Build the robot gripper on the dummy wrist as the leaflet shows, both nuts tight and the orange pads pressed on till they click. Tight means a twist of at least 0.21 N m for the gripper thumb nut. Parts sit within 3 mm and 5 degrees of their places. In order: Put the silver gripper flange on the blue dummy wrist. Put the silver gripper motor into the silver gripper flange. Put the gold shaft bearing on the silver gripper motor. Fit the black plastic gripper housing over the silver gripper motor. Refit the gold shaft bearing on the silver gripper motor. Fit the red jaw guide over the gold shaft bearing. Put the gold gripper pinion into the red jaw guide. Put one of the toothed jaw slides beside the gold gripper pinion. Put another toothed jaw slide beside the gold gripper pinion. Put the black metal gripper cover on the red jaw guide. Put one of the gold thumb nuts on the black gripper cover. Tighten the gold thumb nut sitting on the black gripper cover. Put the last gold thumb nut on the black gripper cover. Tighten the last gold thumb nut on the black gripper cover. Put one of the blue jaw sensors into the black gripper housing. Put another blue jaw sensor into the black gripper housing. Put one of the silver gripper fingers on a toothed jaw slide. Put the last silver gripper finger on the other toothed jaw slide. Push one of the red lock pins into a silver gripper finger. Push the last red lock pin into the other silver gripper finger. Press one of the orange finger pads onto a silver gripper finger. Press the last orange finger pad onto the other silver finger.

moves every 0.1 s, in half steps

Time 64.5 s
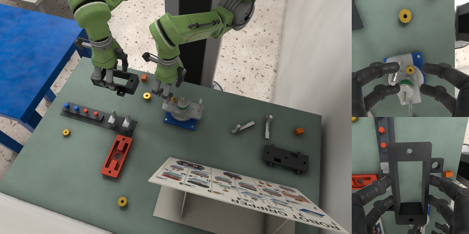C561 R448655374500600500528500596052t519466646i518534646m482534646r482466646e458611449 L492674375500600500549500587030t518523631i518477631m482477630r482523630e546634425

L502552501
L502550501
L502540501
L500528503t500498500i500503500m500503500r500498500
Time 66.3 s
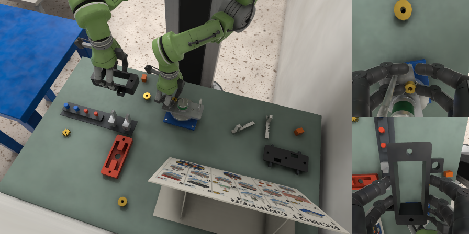C561 R448655374500600500528500596052t519466646i518534646m482534646r482466646e458611449 L492688375500600500550500587006t518513628i518490627m482485629r482515629e548637427

hold
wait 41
L500492503
L500484503
L502482501
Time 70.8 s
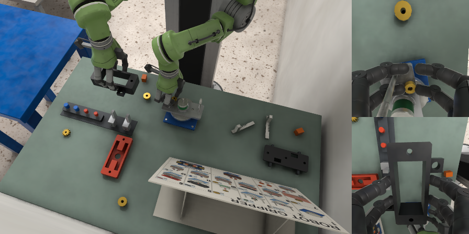C561 R448655374500600500528500596052t519466646i518534646m482534646r482466646e458611449 L492686375500600500550500587006t518513628i518490627m482485629r482515629e548637427

L502482501
hold
hold
hold
hold
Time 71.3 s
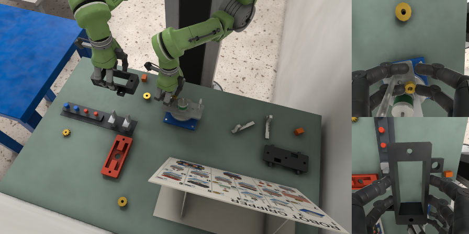C561 R448655374500600500528500596052t519466646i518534646m482534646r482466646e458611449 L492684375500600500550500587006t518513628i518490627m482485629r482515629e548636427

hold
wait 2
L500476500
L500454500
L500440503
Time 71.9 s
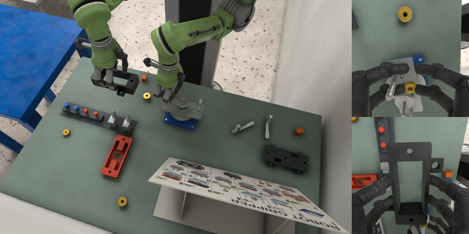C561 R448655374500600500528500596052t519466646i518534646m482534646r482466646e458611449 L492676375499600500550501587006t518513628i518490627m482485629r482515629e546634426

L502432504
L502426501
L510430497503502502500
L542454485512508514500
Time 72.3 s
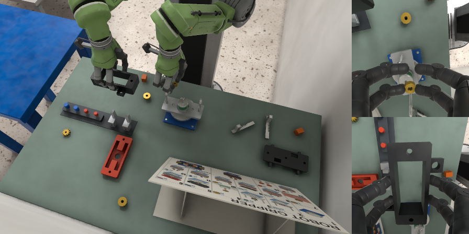C561 R448655375500600500528500596052t519466646i518534646m482534646r482466646e458611449 L494662374497600502551500586006t518513628i518490627m482485629r482515629e545629424

L576478471519512528500
L594492464523514533500
L595498463524516534500
L595502463527516534500
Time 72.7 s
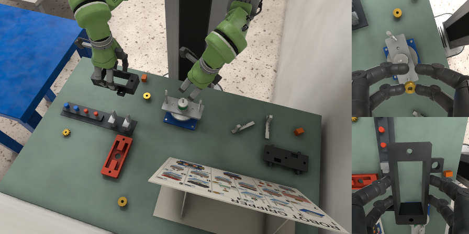C561 R449655374500600500528500596052t519466646i518534646m482534646r482466646e458611449 L513661367472594521560500580006t518513628i518490627m482485629r482515629e551624425

L594506464528516532500
L581516474527514531500
L565528488527512531500
L548548504528510529500
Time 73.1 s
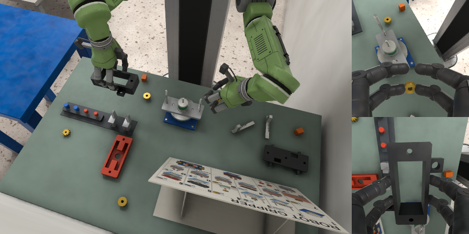C561 R448655374500600500528500596052t519466646i518534646m482534646r482466646e458611449 L529665362453577543568500573006t518513628i518490627m482485629r482515629e554610414

L532564517528508527500
L520574526528508527500
L513574528526506525500
L509568525520504520500
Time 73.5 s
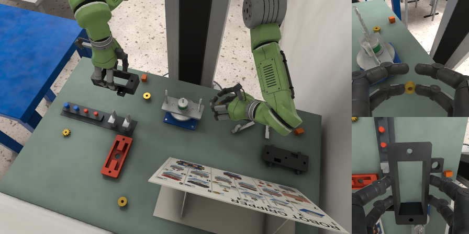C561 R449655374500600500528500596052t519466646i518534646m482534646r482466646e458611449 L533681368442554560572500570006t518513628i518490627m482485629r482515629e558612400

L506562518511504511500
L503550510505502504500
L501536506
L500520503
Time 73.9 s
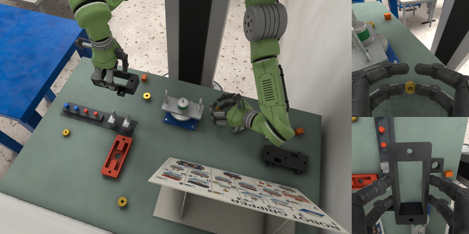C561 R449655374500600500528500596052t519466646i518534646m482534646r482466646e458611449 L533691370440549563573500569006t518513628i518490627m482485629r482515629e560619395

hold
hold
hold
hold
hold
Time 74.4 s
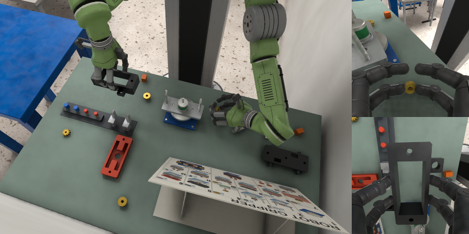C561 R448655374500600500528500596052t519466646i518534646m482534646r482466646e458611449 L533691370441550563573500569006t518513628i518490627m482485629r482515629e560619395

hold
L500502503e502496494
L500506503
L499508502
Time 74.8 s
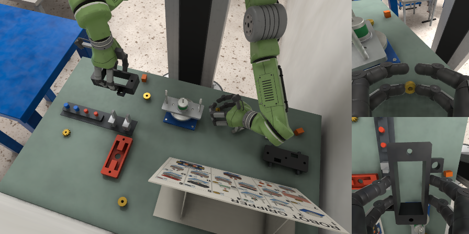C561 R448655374500600500528500596052t519466646i518534646m482534646r482466646e458611449 L533692370441550563573500569006t518513628i518490627m482485629r482515629e560619395

L499510502
L502508501
L502508501
L503506500
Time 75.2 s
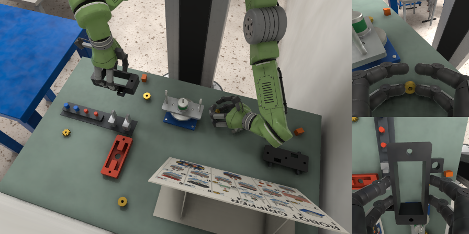C561 R448655374500600500528500596052t519466646i518534646m482534646r482466646e458611449 L533694370441550563573500569006t518513628i518490627m482485629r482515629e560620394

L503504500
L504500498
L503502500
L503502500
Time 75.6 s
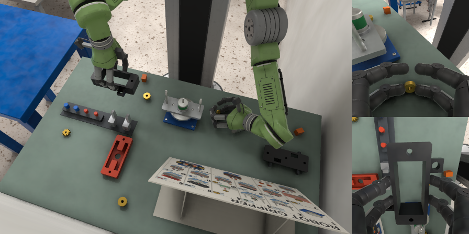C561 R448655374500600500528500596052t519466646i518534646m482534646r482466646e458611449 L534695369440550563573500569006t518513628i518490627m482485629r482515629e560620393

L503502500
L503502500
hold
hold
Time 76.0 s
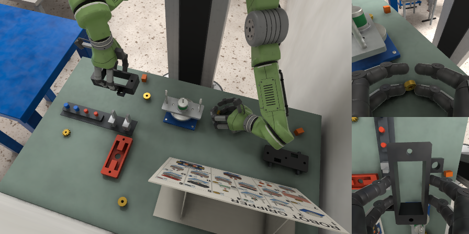C561 R448655374500600500528500596052t519466646i518534646m482534646r482466646e458611449 L535695368441550563573500569006t518513628i518490627m482486629r482514629e561620392

hold
hold
hold
hold
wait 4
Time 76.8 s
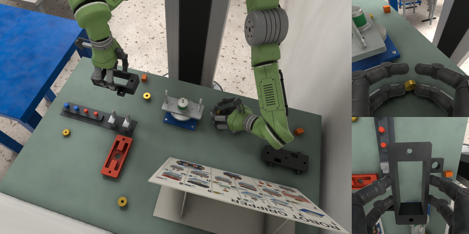C561 R448655374500600500528500596052t519466646i518534646m482534646r482466646e458611449 L535695368441550563573500569006t518513628i518490627m482486629r482514629e561620392

hold
hold
hold
hold
hold
hold
hold
hold
hold
hold
hold
hold
hold
hold
hold
hold
Rt499513497m500480496r500521494
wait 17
L502498501
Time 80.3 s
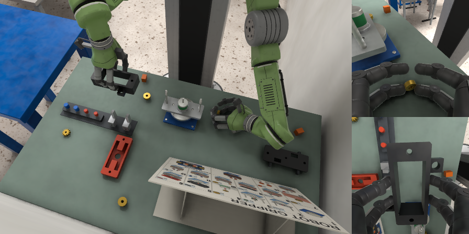C561 R448655374500600500528500596052t518466646i518535646m482535646r482466646e458611449 L535695368441550563573500569006t518513628i518490627m482486629r482514629e561620392

L504498498
L506500499
L506500499
L507500498
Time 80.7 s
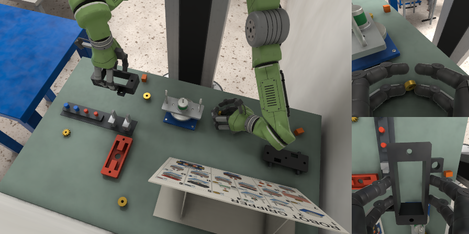C561 R448655374500600500528500596052t518466646i518535646m482535646r482466646e458611449 L536695367441550563573500569006t518513628i518490627m482486629r482514629e561620391

L507500498
hold
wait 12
Rt501513497i499480496m499479495r499520494
hold
